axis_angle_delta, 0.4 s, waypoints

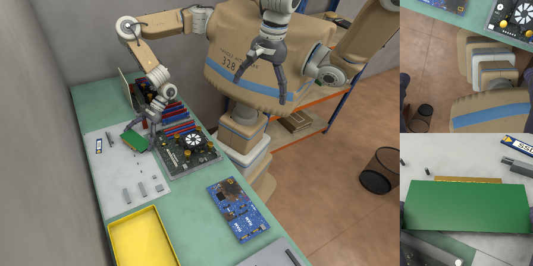R 457 -235 10, 77 0 -64, 0 -100 0, 126, tips 0 -75 145, 0 77 144. L 278 153 352, 0 0 -100, 0 -100 0, 126, tips 0 75 146, 0 -74 147. Base. Camera 804 376 719, -55 -44 -71, -65 76 3

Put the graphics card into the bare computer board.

right position: 0.0 0.0 0.7; rotation: 0.19 0.96 0.19 0.2; gripper: 12.0; thumb: 0.0 2.8 0.7; index: 0.0 -4.1 0.8
left position: 0.1 0.0 0.0; rotation: -0.18 0.98 -0.04 0.1
base: 0.0 0.0 0.0
